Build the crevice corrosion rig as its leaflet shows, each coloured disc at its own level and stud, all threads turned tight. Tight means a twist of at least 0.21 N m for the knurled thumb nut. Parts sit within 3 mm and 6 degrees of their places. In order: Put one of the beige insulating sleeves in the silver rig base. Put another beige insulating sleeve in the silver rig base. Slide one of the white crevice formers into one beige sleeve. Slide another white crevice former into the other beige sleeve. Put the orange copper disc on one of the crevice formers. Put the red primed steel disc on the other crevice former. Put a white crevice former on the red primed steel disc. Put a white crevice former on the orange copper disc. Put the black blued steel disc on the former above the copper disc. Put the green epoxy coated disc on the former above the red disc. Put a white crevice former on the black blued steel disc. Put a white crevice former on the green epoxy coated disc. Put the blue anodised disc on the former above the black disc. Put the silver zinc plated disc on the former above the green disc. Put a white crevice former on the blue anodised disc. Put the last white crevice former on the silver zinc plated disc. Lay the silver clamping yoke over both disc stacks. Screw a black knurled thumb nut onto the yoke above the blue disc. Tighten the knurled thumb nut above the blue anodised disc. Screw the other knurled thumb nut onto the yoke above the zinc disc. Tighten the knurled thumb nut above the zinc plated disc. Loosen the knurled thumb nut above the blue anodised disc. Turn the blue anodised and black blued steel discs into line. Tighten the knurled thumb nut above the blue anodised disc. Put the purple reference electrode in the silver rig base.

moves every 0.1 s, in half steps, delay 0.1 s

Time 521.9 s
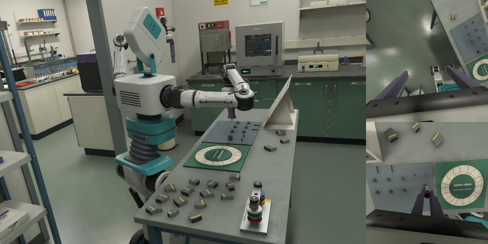C519 R557633640500600500443500418017e557590569 L465564749500600500572500431128e400523721

R551460388
R549464383
R543468381
R539472380
R534476376
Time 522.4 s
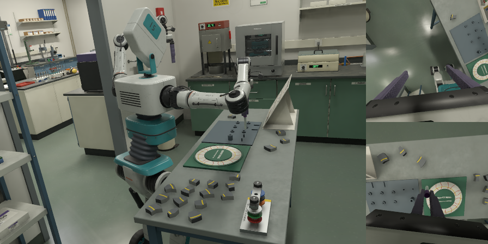C519 R569623608500600501443501418017e543586544 L465564749500600500572500431128e400523721

R530476375
R525478373e432480444
R518482373e421464445
R512484372e413448451
R506484372e411434463
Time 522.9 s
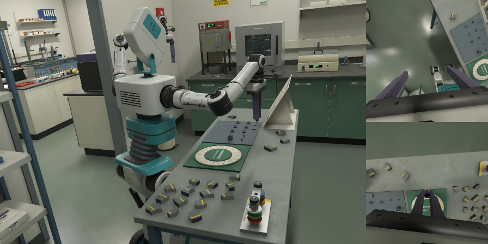C519 R575618576499600501443500418017e526581530 L465564749500600500572500431128e400523721

R500486372498500499500e407424474
R495488372e413418489
R490488370e428440495
R483490370
R476494372
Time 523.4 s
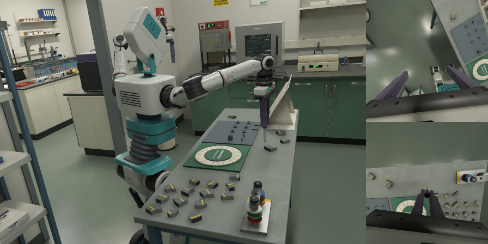C519 R573614536500600501443501418017e500562523 L464564749500600500572500431128e400523721

R469498374
R463500374
R459504375e471512493
R453510379e477516493
R450514383e481514494
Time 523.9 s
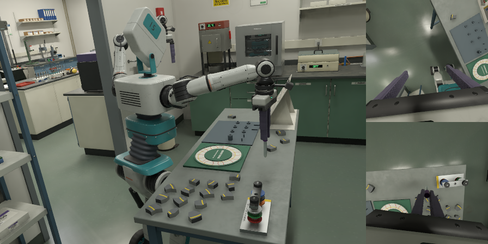C519 R562615502500600501443501418017e492564521 L464564749500600500572500431128e400523721

R447520386e487516494
R445528392
R451538410
R463544433
R480542460
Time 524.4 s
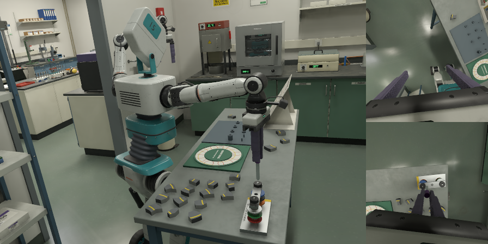C519 R548623475500600501443501418017e489569520 L464564749500600500572500431128e400523721

R492534480
R496522492
R498510499
hold
hold
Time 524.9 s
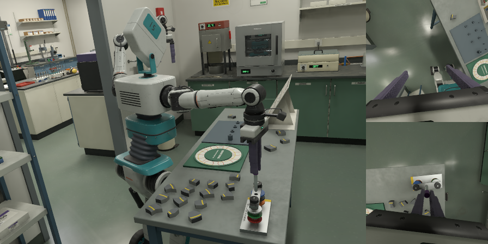C519 R547628473500600500443500418017e489572519 L465564749500600500572500431128e400523721

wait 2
R499504502
R499510502
R499514502
R499518502
R499526502
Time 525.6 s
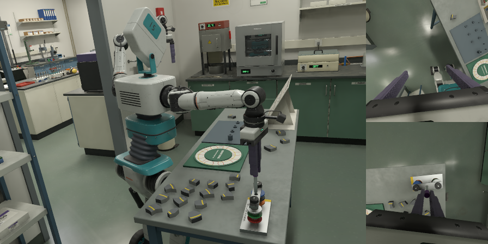C519 R547631473500600500443500418017e488573519 L465564749500600500572500431128e400523721

R500536500
R500552500
R500562500
R500556500e497530497
R500542500e499526497
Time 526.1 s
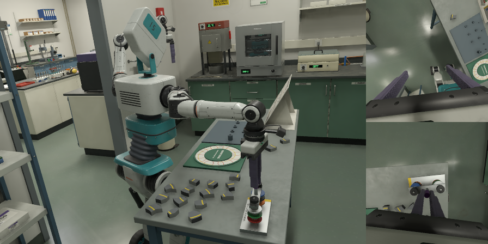C519 R547645473500600500443500418017e486580518 L465564749500600500572500431128e400523721

R499526502e496516499
R500514500
hold
hold
hold
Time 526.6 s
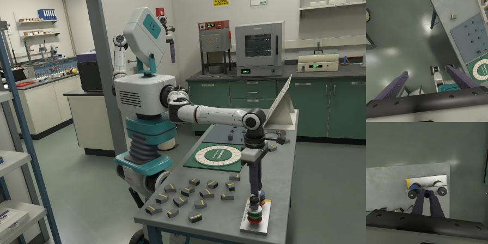C519 R547648473500600500443500418017e486582518 L464564749500600500572500431128e400523721

R500502500
hold
hold
hold
R500502500500500500515
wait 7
R500486500
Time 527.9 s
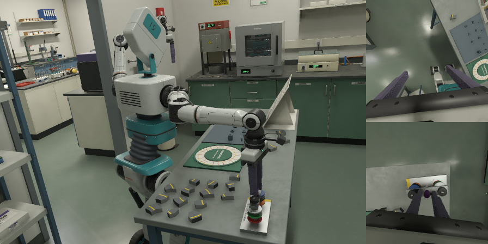C519 R547649473500600500443500418032e486582518 L464564749500600500572500431128e400523721

R500468500
R498440499
R498418499500500500528
R500414500
R501426503
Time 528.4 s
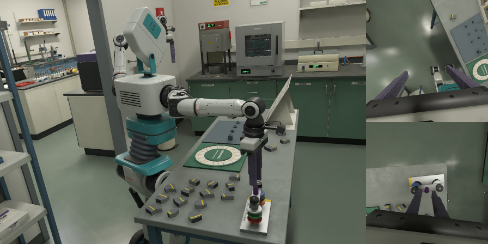C519 R546634473500600500443500418032e487573519 L464564749500600500572500431128e400523721

R502450501
R500470500
R500486500
hold
R500502500
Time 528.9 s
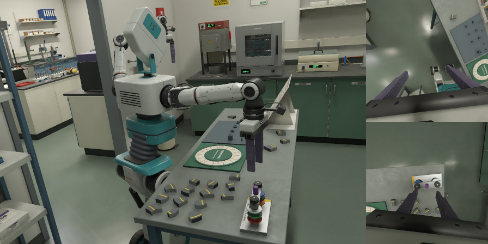C519 R547624473500600500443500418060e489569520 L465564749500600500572500431128e400523721

hold
hold
hold
hold
hold
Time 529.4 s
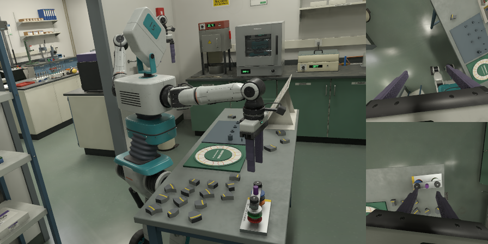C519 R547624473500600500443500418060e489569520 L465564749500600500572500431128e400523721

hold
hold
hold
hold
hold
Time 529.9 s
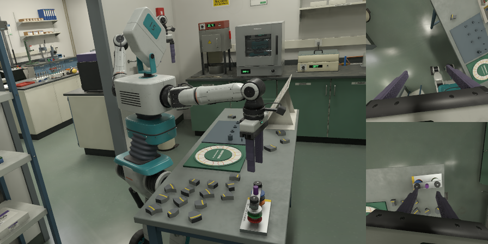C519 R547624473500600500443500418060e489569520 L465564749500600500572500431128e400523721

done
